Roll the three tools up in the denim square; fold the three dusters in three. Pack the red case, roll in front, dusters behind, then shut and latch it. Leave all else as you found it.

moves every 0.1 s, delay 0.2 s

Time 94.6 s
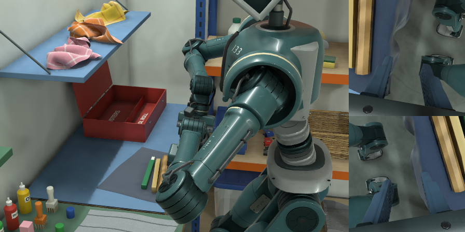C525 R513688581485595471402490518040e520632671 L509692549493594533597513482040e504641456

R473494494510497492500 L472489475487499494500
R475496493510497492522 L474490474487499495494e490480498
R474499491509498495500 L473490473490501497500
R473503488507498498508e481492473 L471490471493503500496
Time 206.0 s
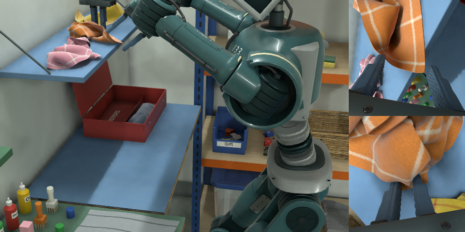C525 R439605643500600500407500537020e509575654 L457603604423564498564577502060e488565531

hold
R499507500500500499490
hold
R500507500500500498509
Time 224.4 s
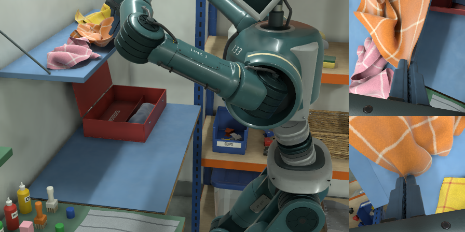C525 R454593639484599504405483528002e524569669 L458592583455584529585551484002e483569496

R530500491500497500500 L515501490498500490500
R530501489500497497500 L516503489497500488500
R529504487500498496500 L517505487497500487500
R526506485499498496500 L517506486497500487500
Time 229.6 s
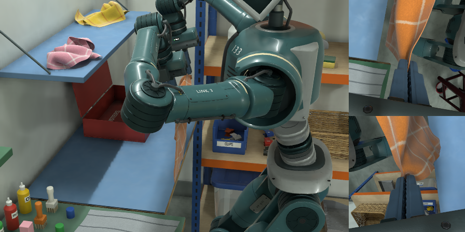C525 R510627600526596496405526518002e524573672 L502626544528595515595474483002e487594464

hold
hold
hold
hold
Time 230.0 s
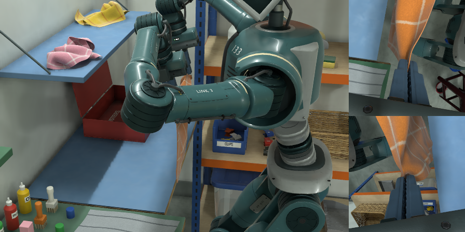C525 R510627600526596496405526518002e524573672 L502626544528595515595474483002e487594464

hold
hold
hold
hold
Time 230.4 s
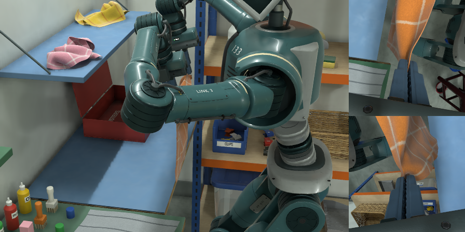C525 R510627600526596496405526518002e524573672 L502626544528595515595474483002e487594464

hold
hold
hold
hold
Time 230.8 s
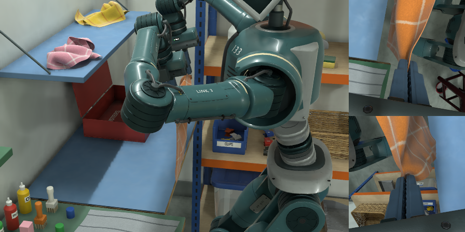C525 R510627600526596496405526518002e524573672 L502626544528595515595474483002e487594464

hold
hold
hold
hold
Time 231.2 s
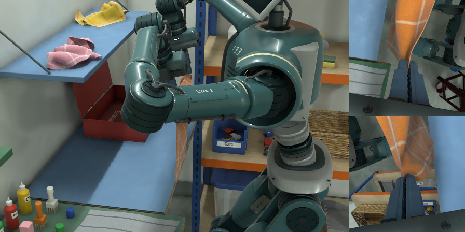C525 R510627600526596496405526518002e524573672 L502626544528595515595474483002e487594464

hold
hold
hold
R504512499500500499500 L505512498500500499500
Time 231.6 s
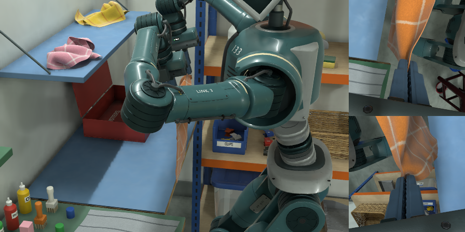C525 R510627600526596496405526518002e524573672 L502626544528595515595474483002e487594464

R508524499499500498500 L509524497500500498500
R508529499499500498500 L508528498500500497500
R507529500499500498500 L505528499500500497500
R505528500500500497500 L503528499500500498500
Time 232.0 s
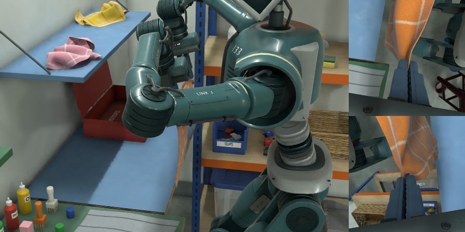C525 R512632600527596496406528518002e523576672 L504632544530594515595473483002e488596462

R502527500500500498500e494511499 L502528499499500498500e501511497
R498528500e494511499 L499528500e501510499
R496528501e493514498 L496528501
R492529501e493514499 L492529501
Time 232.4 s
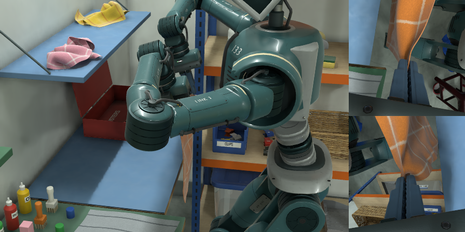C525 R514645600531595495407531518002e520582673 L505644543533593515594469483002e488602461

R488529502e493514498 L488529502
R485529503e493515498 L485529502
R483528503500500500500e492515496 L483528503
R482527503e493514497 L482527504
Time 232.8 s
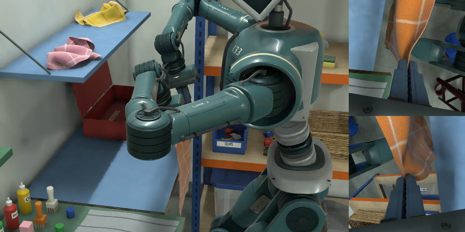C525 R511658600531595495407531518002e517588672 L502657544534593514593469483002e488608461

R481526503e493514496 L481526504
R480525504e493513495 L480525503
R478525504e493512494 L478526504
R476525504 L475525505
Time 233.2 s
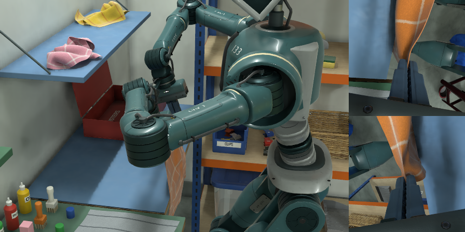C525 R503670602531595495407532517002e513595670 L494669546534593514593469483002e487613463

R473524505 L473524505
R471523506 L471523505
R470521506 L470521506
R469517505 L469517506
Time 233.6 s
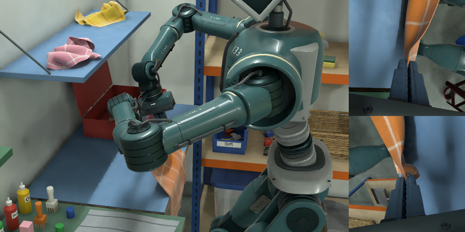C525 R492681604531595495407532518002e510601666 L484680547534593515593469483002e485619468

R470514505 L470514505
R471511505 L471511505500500501500
R471509505500500502500 L471508506500500502500
R471507505 L471507506
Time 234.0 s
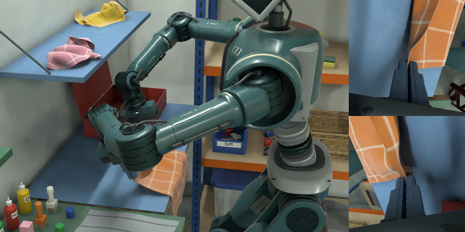C525 R479689606532595496407532518002e506607661 L470688550534593515593468483002e482622475

R471506505500500502500 L471507505500500502500
R471507505500500502500 L472506505501500502500
R471506506500500502500 L472505506501500502500
R471505506500500502500 L471505506500500502500
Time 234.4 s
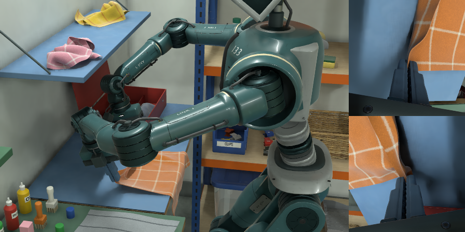C525 R465693609530595495406530518002e502612653 L456692552532594515594471483002e479624484

R471504505 L471504505
R471502505501500502500 L471502505500500502500
R473501505501500502500 L473501505
R484501503 L484500503
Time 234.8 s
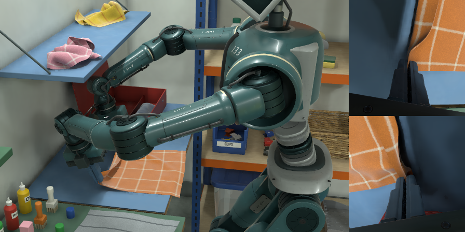C525 R453695611528596495406528518002e499615647 L445694555531594515594472483002e477625492

R495501501 L495500501500500501500
L499500500
hold
R500499500500500502500 L501499500500500501500
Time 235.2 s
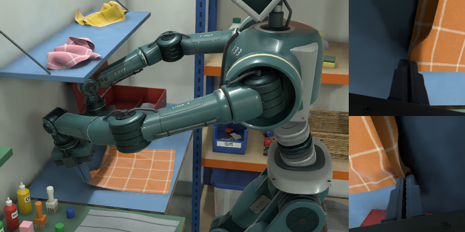C525 R446695612527596496405527518002e497617640 L437694556529595516595474482002e476625498

R501493500501500507500 L505492500501500506500
R504486500503500511500e507476527 L509485499502500511500
R507485499503500514500e509472529 L512484498503500514500
R509489498503500515500 L514489497503500514500
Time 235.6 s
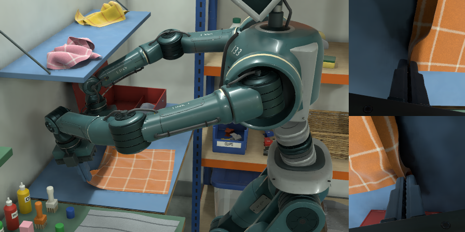C525 R446693612520598497404520518002e499612647 L438692556522596516596481482002e477622491

R511495498502500514500 L516494498503500514500
R513498498502500514500 L518498498503500514500e509493472
R516500498503500514500 L520500497503500514500e509493475
R518500497503500514500 L521500497503501514500e510497477
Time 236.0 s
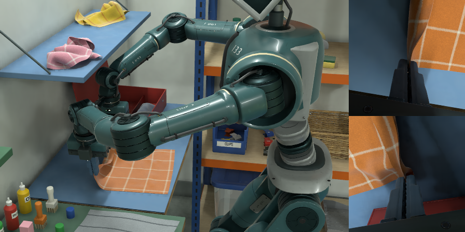C525 R450689611500600501402500518002e502605655 L444688555503598520598500482002e479620480

R517499496502500514500 L521499497503501515500
R517499497502500514500 L520499497503500514500
R516501497502500512500 L519501498503500512500
R515503497502500510500 L518503498502500510500
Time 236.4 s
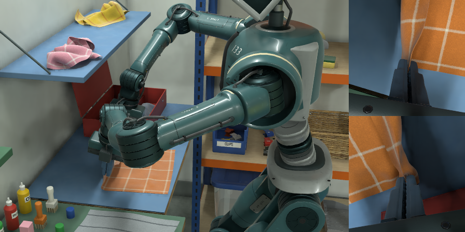C525 R458689610475597505405474518002e507598662 L454688553478595524595526482002e485619468

R513505498502500509500 L517505497502500509500
R513507498502500509500 L516508497502500509500
R513509498502500510500 L516510498502500510500
R512511498502500510500 L515512498501500510500
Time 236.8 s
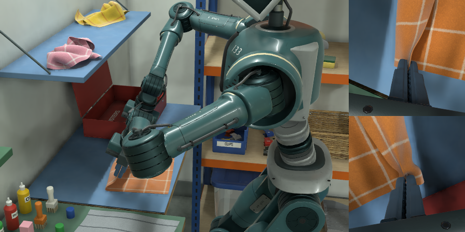C525 R464690609462592508410461517002e508599664 L461689552466590527590540484002e488621465

R512513498502500509500 L514513498501500510500
R510512498502500509500 L512513499502500509500
R506507499 L508508499502500506500
hold
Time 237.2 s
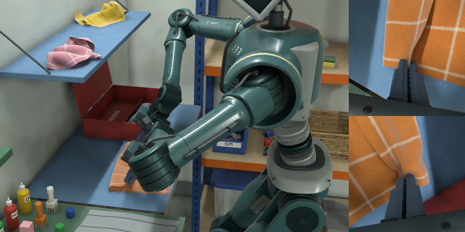C525 R469694608449585510416447515002e507605664 L468694552453583529583553485002e491628463

R500500500 L500500500
hold
R501501500
R503501502 L500501500
